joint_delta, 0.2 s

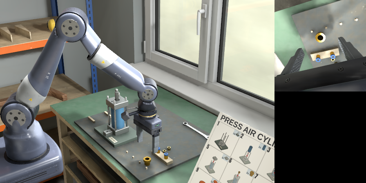R joints 32 40 90 1 51 -34, 440 -237 104, 0 1 -100, -3 100 1, 81. Torso joints 471. Base. Camera -233 -1166 826, 52 76 -40, 82 -57 -2

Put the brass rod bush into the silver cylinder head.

R502539507498452499500 B500500500
